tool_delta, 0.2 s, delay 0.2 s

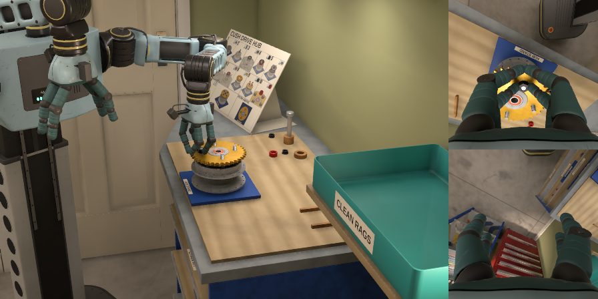R -278 413 1046, 0 100 0, 72 0 69, 112, tips 19 -66 131, 19 66 131, -19 66 131, -19 -66 131. L -74 648 1437, -5 100 -4, -61 0 79, 0, tips 19 8 129, 19 -5 128, -19 -13 131, -19 15 131. Base. Camera 785, 0 41 91, 100 0 0

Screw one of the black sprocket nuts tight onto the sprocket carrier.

R499500500500500500500 L498509500496500556500t500498500i500503499m500513495r500485495 B500500500
